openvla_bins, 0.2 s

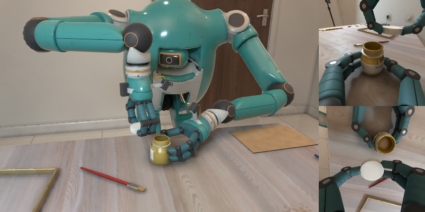R -50 65 754, 1 94 33, 46 29 -84, 37, tips 0 -29 129, 12 26 131, -12 26 131. L 15 113 768, -76 41 -50, -62 -26 74, 46, tips 0 33 145, 12 -30 146, -12 -30 146. Camera 394, 0 -94 -34

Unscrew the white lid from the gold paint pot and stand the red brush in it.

110 147 138 129 176 146 45 128 128 128 128 128 128 128 128 128 128 128 128 128 128 128 63 128 128 128 128 128 128 128 128 128
